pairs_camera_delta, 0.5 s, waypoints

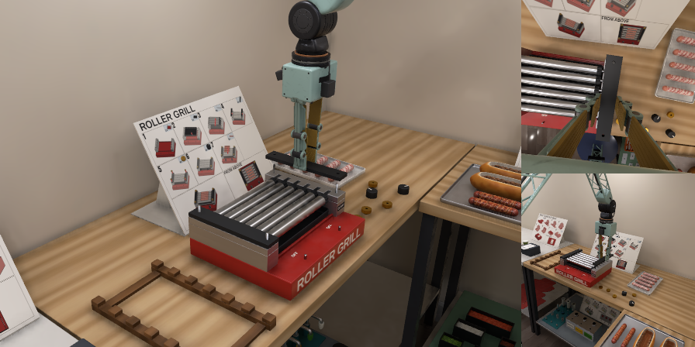R 113 -41 1314, -1 90 43, 59 -34 73, 37. Base. Camera 688, 1 -91 -42

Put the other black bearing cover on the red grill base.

position x=+0 y=+9 z=-2 rotation rx=-0.7 ry=+0.3 rz=+0.4 grip=-37 | base forward=+0 left=+0 turn_left=+0.0
